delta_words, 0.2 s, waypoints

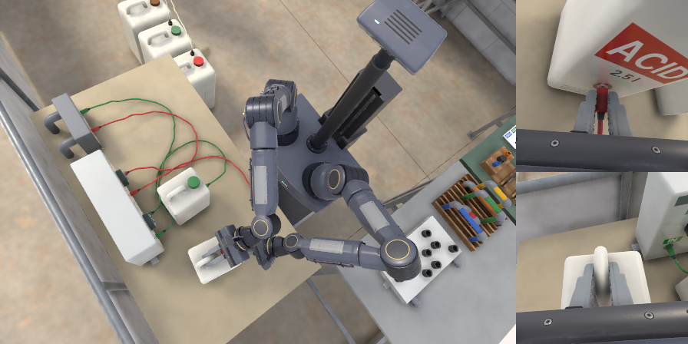R 7 1020 77, -69 63 -37, -47 1 89, 16. L 112 1169 126, -78 63 2, -40 -51 77, 13. Base. Camera 1238, 14 93 33, 99 -15 0

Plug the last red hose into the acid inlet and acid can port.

R right 8 down 13 away 2 tipaway 1 ccw 1 tipright 1 close 16 L left 16 up 3 near 11 tipnear 1 ccw 1 tipleft 2 close 13
